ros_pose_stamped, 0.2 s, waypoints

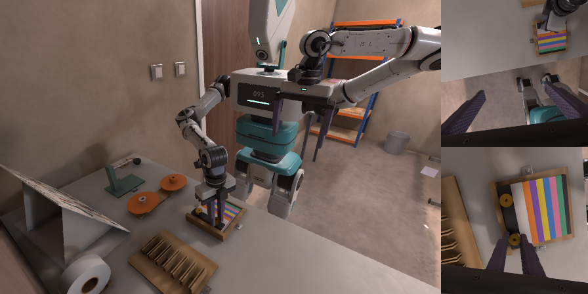R 498 47 57, 0 0 -100, -95 32 0, 24. L 304 216 350, 0 0 -100, 0 -100 0, 128. Base. Camera 904 367 623, -71 -52 -47, -59 80 0
right_pose: {position: {x: 0.4979, y: 0.0474, z: 0.0565}, orientation: {x: 0.585, y: -0.811, z: -0.001, w: 0.002}}
right_gripper: {position: 0.0236}
left_pose: {position: {x: 0.3042, y: 0.2162, z: 0.3495}, orientation: {x: 1.000, y: 0.001, z: 0.000, w: 0.000}}
left_gripper: {position: 0.1280}
base: {forward: 0.0000, left: 0.0000, turn_left: 0.000}

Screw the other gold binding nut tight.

right_pose: {position: {x: 0.4981, y: 0.0476, z: 0.0566}, orientation: {x: 0.148, y: -0.989, z: 0.001, w: 0.000}}
right_gripper: {position: 0.0003}
left_pose: {position: {x: 0.3042, y: 0.2161, z: 0.3496}, orientation: {x: 1.000, y: 0.001, z: 0.000, w: 0.000}}
base: {forward: -0.0006, left: 0.0000, turn_left: 0.000}
